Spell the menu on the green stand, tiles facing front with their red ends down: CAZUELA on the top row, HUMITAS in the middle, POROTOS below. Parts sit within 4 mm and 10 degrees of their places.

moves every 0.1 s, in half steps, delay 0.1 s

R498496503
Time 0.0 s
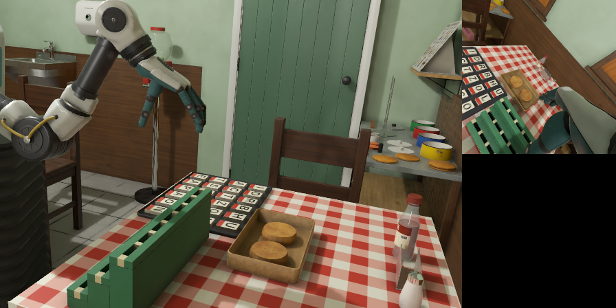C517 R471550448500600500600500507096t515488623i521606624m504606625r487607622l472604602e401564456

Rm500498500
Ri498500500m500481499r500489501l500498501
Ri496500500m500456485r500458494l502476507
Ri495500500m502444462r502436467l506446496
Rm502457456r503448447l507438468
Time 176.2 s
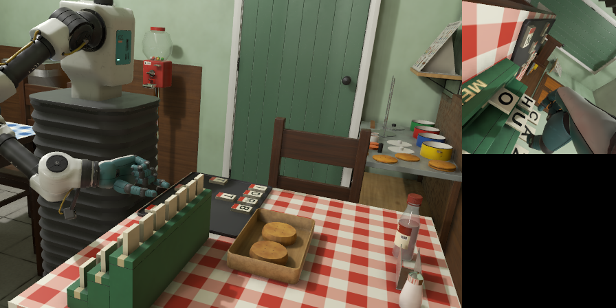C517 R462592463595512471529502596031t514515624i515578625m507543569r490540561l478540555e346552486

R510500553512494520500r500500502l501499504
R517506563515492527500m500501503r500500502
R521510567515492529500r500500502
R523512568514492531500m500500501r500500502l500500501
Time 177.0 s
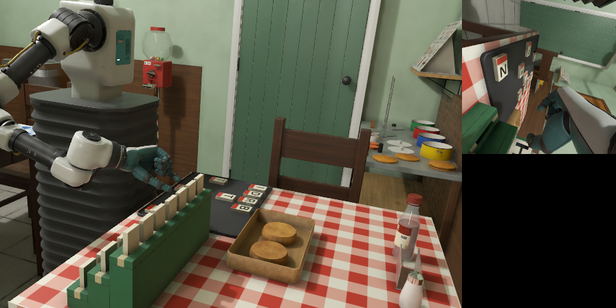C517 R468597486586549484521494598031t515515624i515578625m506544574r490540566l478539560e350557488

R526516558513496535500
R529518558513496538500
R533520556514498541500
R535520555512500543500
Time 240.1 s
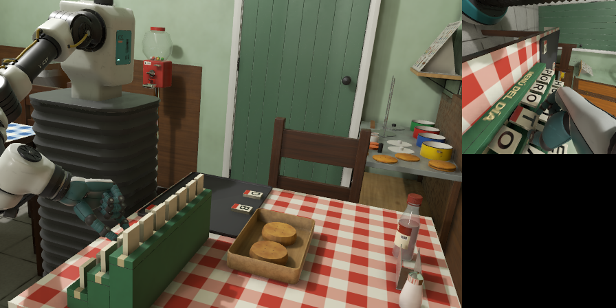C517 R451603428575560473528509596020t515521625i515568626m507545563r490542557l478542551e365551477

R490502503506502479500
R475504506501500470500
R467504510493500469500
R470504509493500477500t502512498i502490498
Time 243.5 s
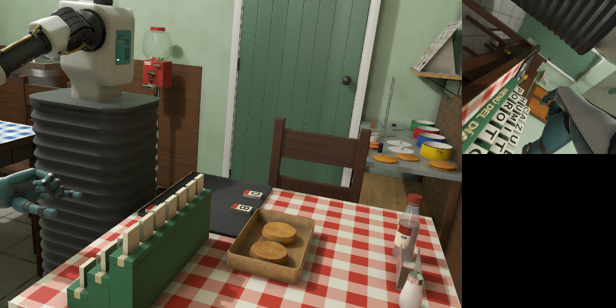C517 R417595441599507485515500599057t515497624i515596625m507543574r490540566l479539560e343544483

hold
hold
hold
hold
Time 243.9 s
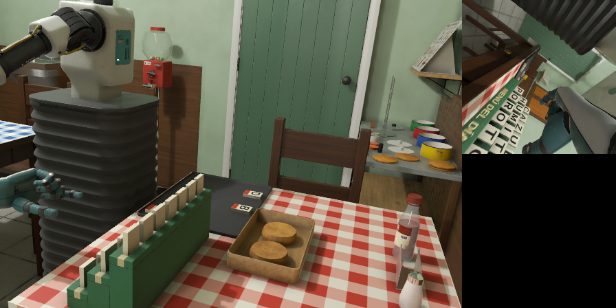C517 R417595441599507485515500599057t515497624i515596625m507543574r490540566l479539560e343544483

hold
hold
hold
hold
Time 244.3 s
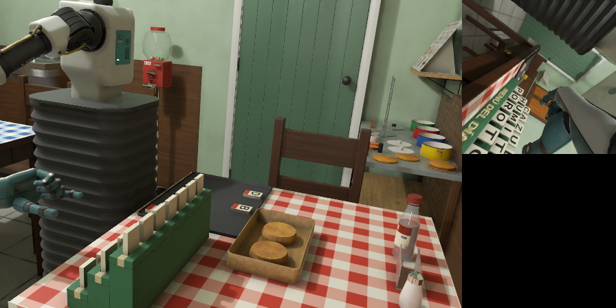C517 R417595441599507485515500599057t515497624i515596625m507543574r490540566l479539560e343544483

done
